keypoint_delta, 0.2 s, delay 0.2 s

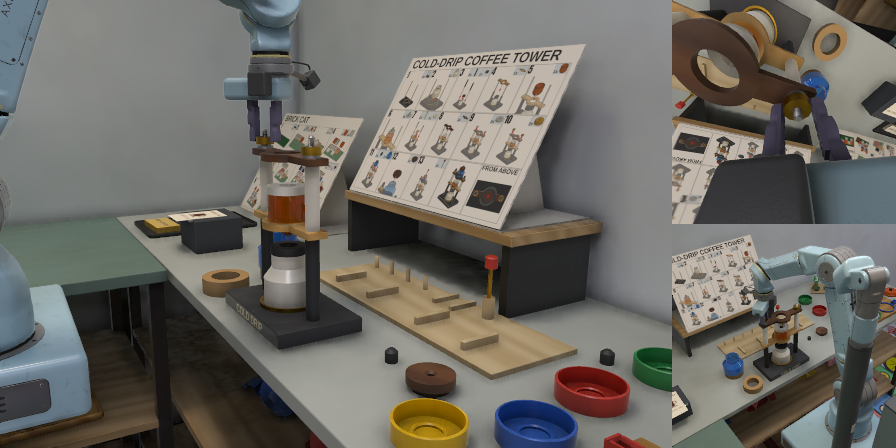R -101 64 959, 0 100 0, -89 0 45, 27. Camera 1146, 0 21 98, 100 0 0

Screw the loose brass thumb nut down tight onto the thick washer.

R496501496484500491518500509
